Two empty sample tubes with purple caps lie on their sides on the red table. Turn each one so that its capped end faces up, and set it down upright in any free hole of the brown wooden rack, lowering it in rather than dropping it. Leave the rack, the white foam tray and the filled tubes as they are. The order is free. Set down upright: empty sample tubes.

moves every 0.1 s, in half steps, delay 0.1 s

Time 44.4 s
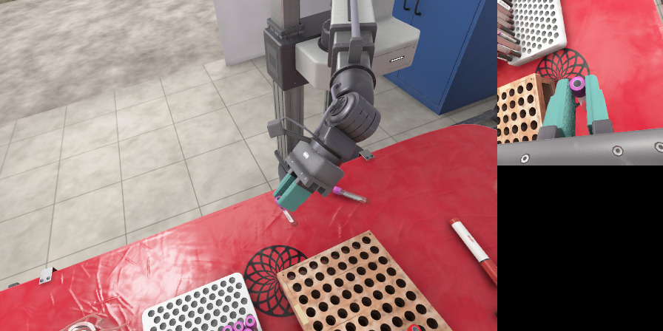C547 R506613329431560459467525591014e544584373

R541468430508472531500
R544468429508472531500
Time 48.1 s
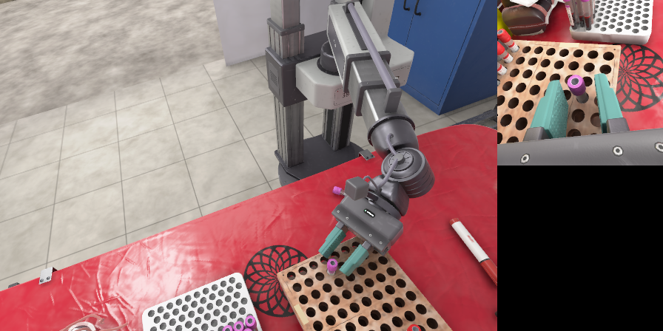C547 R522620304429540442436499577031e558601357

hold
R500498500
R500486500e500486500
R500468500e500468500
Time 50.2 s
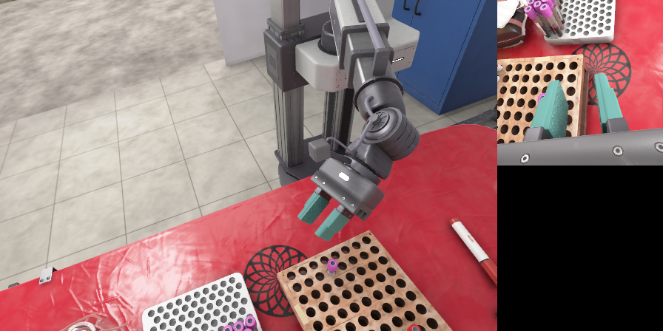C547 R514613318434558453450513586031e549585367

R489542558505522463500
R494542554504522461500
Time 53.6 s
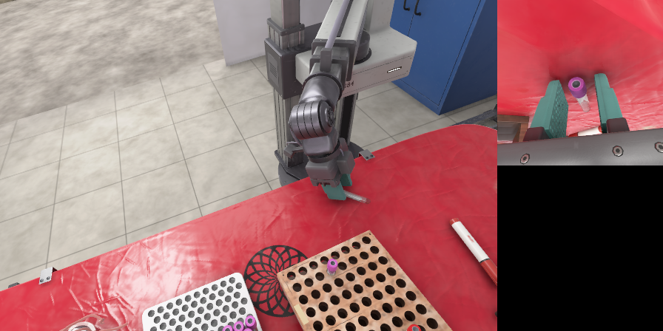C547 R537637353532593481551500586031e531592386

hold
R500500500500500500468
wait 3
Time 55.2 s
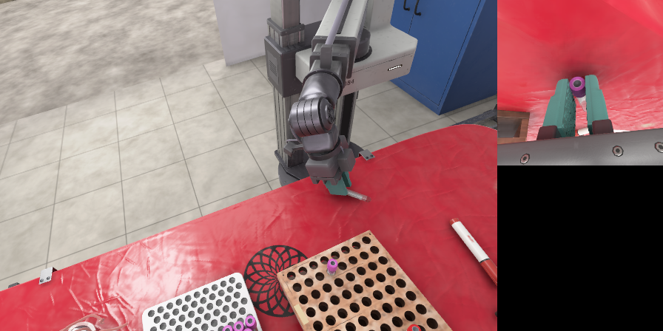C547 R537634353532593481551500586014e530587386

R500448500e500448500
R500460500e502460499
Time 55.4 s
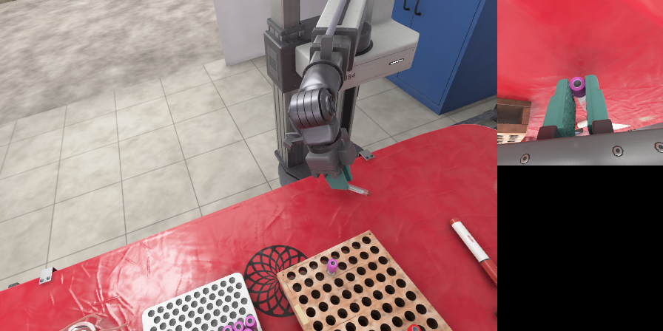C547 R538628353533593481551500586014e530582386

hold
hold
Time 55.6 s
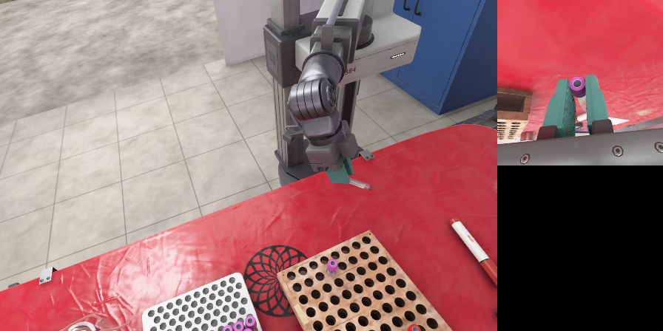C547 R537625353532593481551500586014e531579386

hold
hold
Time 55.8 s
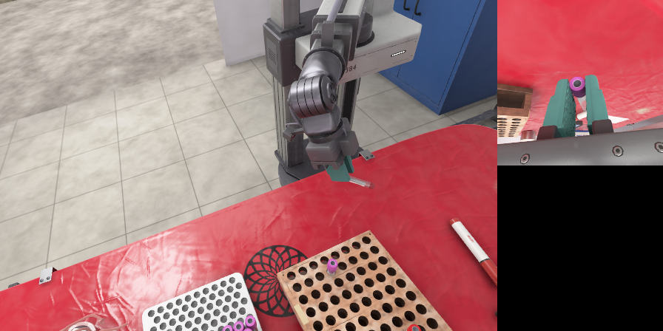C547 R538625353532593481551500586014e531579386

hold
R491506499503498510500
R483512499506496519500
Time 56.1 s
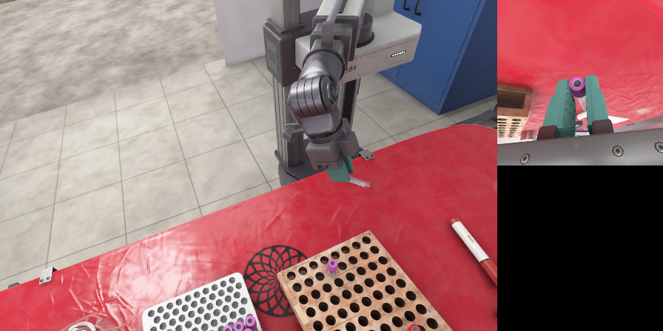C547 R537625353532593481551500586014e531579386

R474516498511494528500
R472514497513494534500
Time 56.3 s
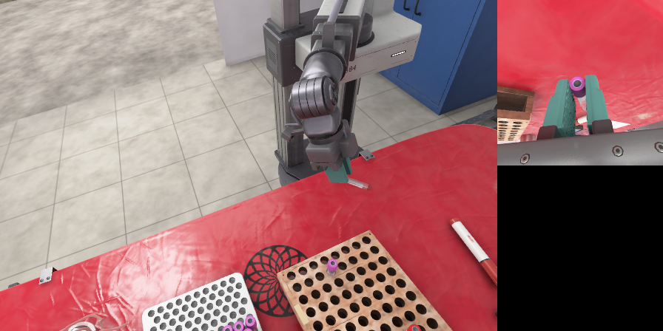C547 R535626353526595484549501587014e532579384

R469512495514494537500
R468508493514492537500
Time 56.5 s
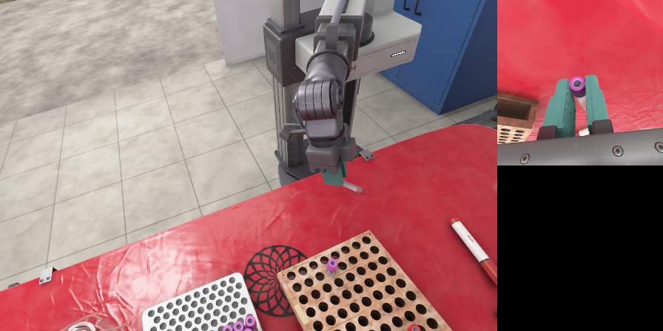C547 R533627353515598489547503588014e534579381

R470504491514492537500
R470500486514492537500
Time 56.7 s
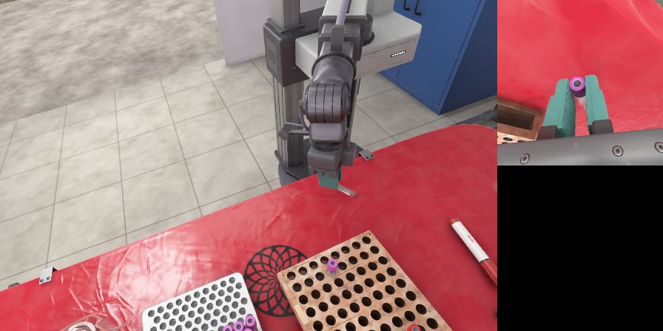C547 R529628352503600494544504590014e536579378

R474496485514494537500
R476490483514494537500
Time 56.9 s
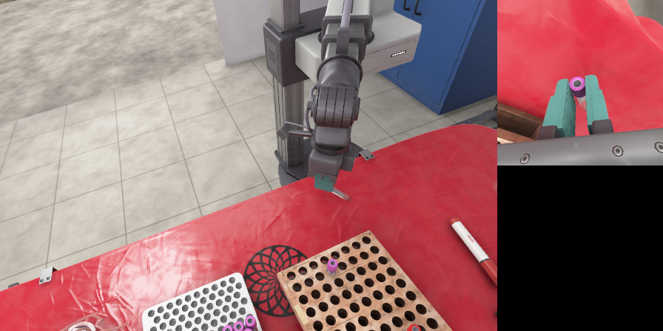C547 R527628351490600498541505591014e538579375

R480486477514492537500
R481482473514492537500
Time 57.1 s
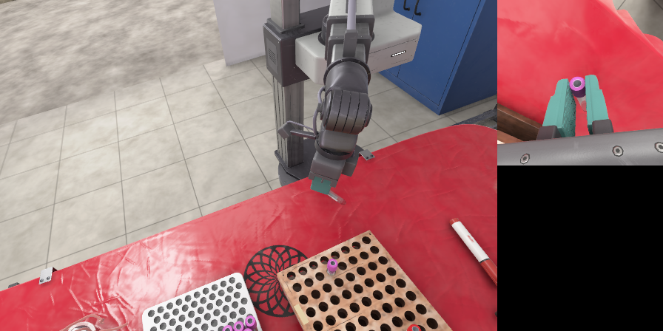C547 R524627349478598503539506592014e541579371

R486478469514492537500
R489474466514494537500
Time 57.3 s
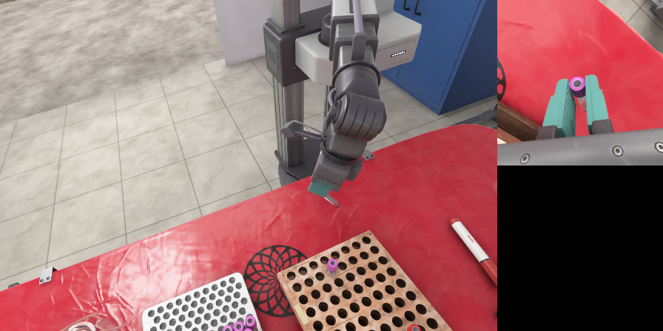C547 R523625346466594507536506593014e545579367

R494470462514492537500
R499466456514492537500
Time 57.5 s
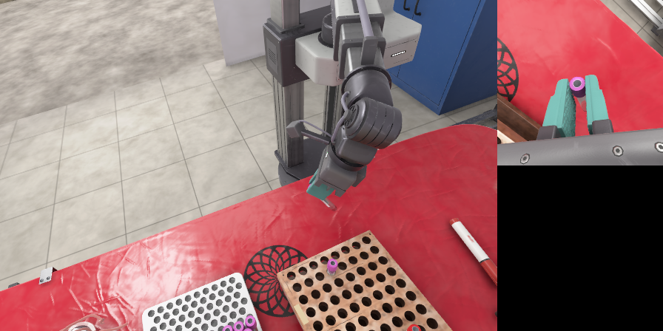C547 R522623343455589510533506594014e548579362

R507462449514492537500
R513458443514494537500
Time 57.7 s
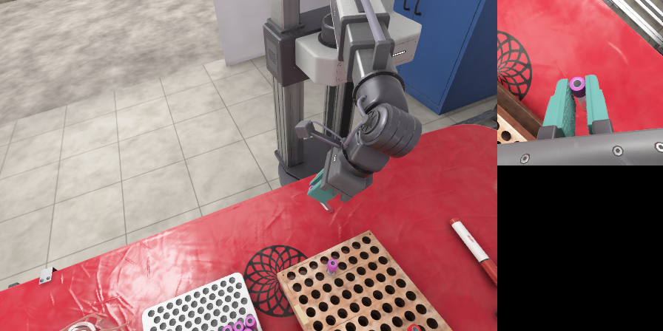C547 R522619339444582513529505595014e553579356

R520456437514494537500
R526452429514492537500
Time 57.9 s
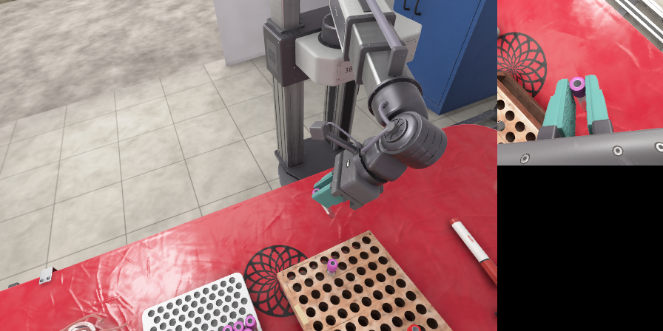C547 R523615333434574515527504596014e558579349

R536450421514492537500
R544448415513492536500
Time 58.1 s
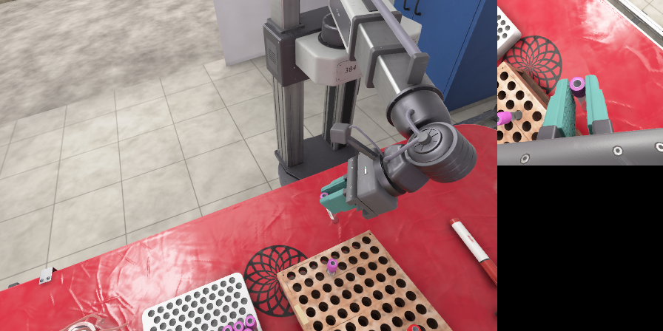C547 R526611326425564517524503597014e564579341

R553450410513494534500
R555454411512494530500
